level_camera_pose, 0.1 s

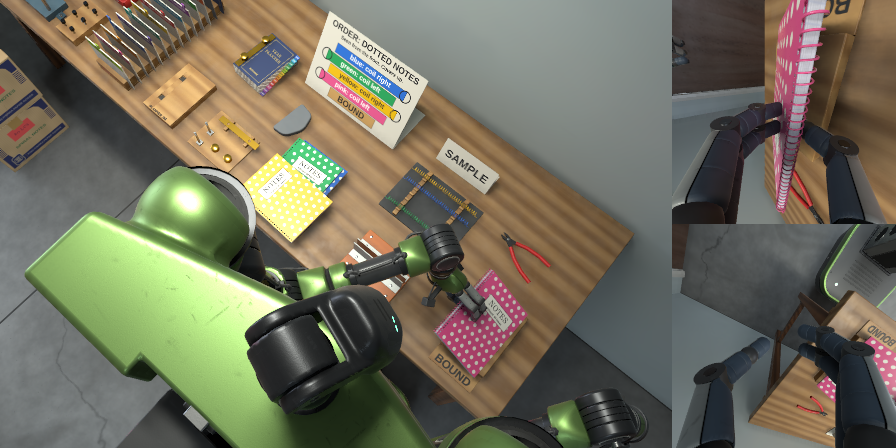R 494 1174 11, 0 100 0, -99 0 11, 30, tips 0 -24 145, 12 23 147, -12 23 146. L 300 1255 251, 58 61 -54, -44 79 42, 2, tips 0 10 145, 12 -9 145, -12 -9 146. Base. Camera 1336, -1 94 35, 100 1 0
R624793253500600500401500511030t500500500i500500500m500500500 L575814313558561446456579542002t500500500i500500500m500500500 B500500500

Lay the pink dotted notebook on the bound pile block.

R623793253500600500401500511030m500501500 L573822315558561446455579542000t500484492i500513494m500514494
